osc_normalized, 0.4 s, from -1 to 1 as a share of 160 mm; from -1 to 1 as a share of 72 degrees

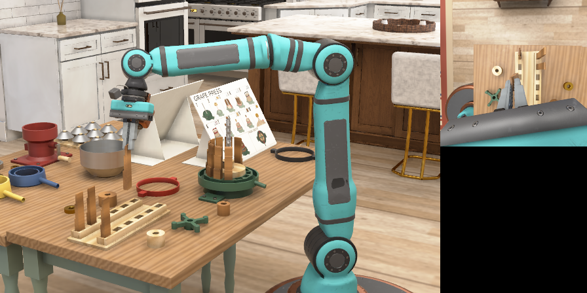R 558 362 265, -2 32 -95, 100 9 1, 6. Camera -358 1987 798, 35 -89 -28, -93 -37 0

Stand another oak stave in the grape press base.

[-0.257, -0.583, 0.202, -0.001, 0.006, 0.435, 1.00]
